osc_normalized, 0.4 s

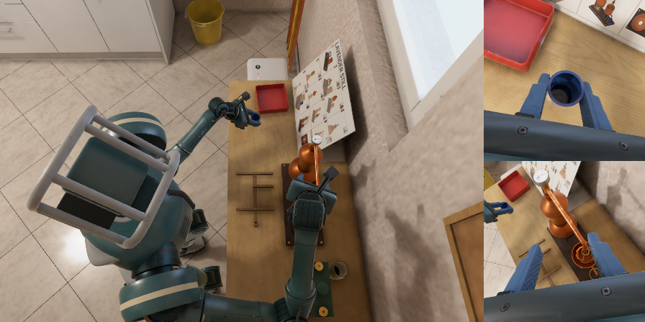R 493 -49 404, 41 52 -75, 78 -63 -1, 60. L 478 379 73, 71 -2 -70, -2 -100 1, 38. Base. Camera 225 -287 1233, 11 39 -91, 96 -29 -1

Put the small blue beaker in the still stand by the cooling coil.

[0.000, 0.000, 0.000, 0.000, 0.000, 0.000, -0.08, -0.071, -0.381, 0.168, 0.000, 0.000, 0.000, 1.00, 0.000, 0.000, 0.000]
